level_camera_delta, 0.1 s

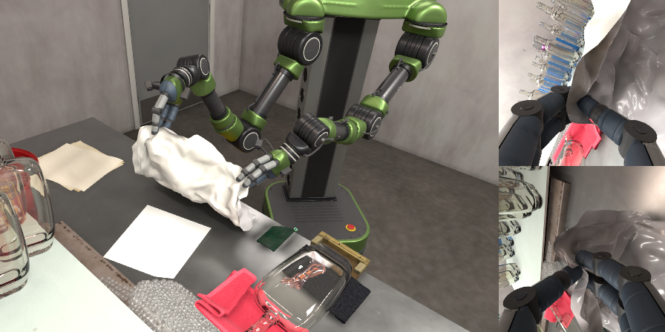R -209 453 838, -27 69 -67, 15 72 68, 0, tips 0 -6 145, 12 2 147, -12 2 147. L 26 520 724, -72 7 -69, -17 95 27, 0, tips 0 4 146, 12 -4 147, -12 -5 147. Camera 1403, 4 55 84, 100 -7 0

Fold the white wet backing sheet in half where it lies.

R508505510489501505501t500517490i500485492m500485493 L502504500499504500500t500481490i500516492m500514493
